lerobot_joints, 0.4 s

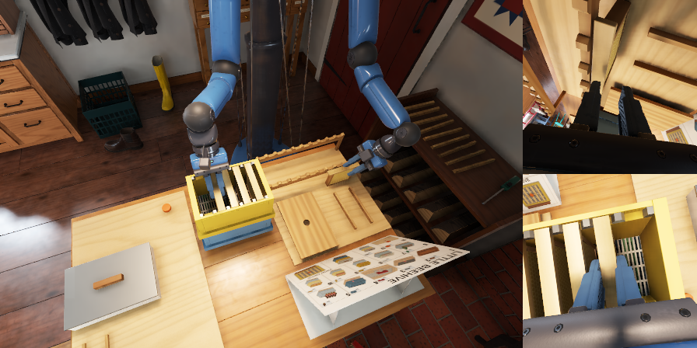R joints 28 5 107 12 -85 155, 523 -400 246, 50 -2 -87, -4 -100 1, 19. L joints -2 23 61 30 -94 -85, 526 88 133, -18 -50 -85, 98 0 -21, 26. Torso joints 829. Base. Camera 920 -437 921, -51 22 -83, 35 93 4
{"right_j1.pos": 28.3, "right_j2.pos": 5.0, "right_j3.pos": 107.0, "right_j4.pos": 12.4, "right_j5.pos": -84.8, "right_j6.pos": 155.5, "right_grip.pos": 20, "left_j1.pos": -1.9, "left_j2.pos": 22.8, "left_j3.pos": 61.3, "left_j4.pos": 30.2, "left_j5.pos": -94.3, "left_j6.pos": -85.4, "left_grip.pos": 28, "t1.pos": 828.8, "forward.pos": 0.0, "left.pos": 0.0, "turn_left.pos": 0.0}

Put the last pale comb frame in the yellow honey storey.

{"right_j1.pos": 28.3, "right_j2.pos": 5.2, "right_j3.pos": 107.3, "right_j4.pos": 12.4, "right_j5.pos": -85.3, "right_j6.pos": 155.6, "right_grip.pos": 36, "left_j1.pos": -1.9, "left_j2.pos": 22.8, "left_j3.pos": 61.3, "left_j4.pos": 30.2, "left_j5.pos": -94.3, "left_j6.pos": -85.3, "left_grip.pos": 28, "t1.pos": 828.8, "forward.pos": 0.0, "left.pos": -0.1, "turn_left.pos": 0.0}
